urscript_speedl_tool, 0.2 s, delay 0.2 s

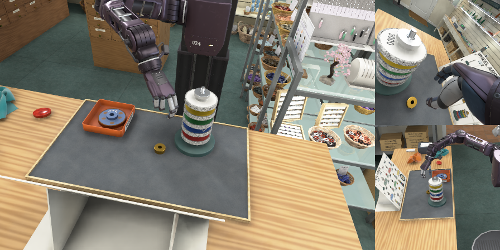R -20 478 604, 1 100 0, 64 0 -77, 43, tips 13 12 105, 20 68 105, 5 68 105, -9 34 55, -18 33 50. Base. Camera 661, 6 66 75, 100 -10 0

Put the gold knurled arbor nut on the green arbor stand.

speedl(in_tool([-0.001, -0.001, 0.226, 0.00, -0.01, -0.04]), a=5)
rq_move(108)
set_thumb([0.000, 0.000, 0.000])
set_index([0.000, 0.000, 0.000])
set_middle([0.000, 0.000, 0.000])
set_ring([0.000, 0.000, 0.000])
set_little([0.000, 0.000, 0.000])
set_base([0.000, 0.000, 0.00])
